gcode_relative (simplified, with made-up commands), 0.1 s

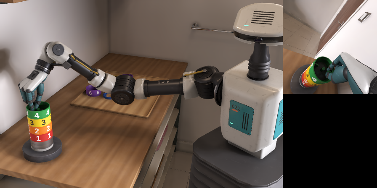R 553 -600 994, 8 0 -100, 97 25 8, 0, tips 14 38 125, 16 56 127, 7 45 62, -10 43 56, -22 41 51. Base. Camera 960 431 1543, -62 -67 -42, -74 67 4

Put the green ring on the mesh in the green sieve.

G91 G1 X-0.7 Y1.3 Z1.8 A0.0 B0.0 C0.0 S5.4
M100 (index) 0.1 0.6 -1.1
M100 (ring) 0.0 -1.0 4.0
M100 (little) 1.0 -1.0 4.0
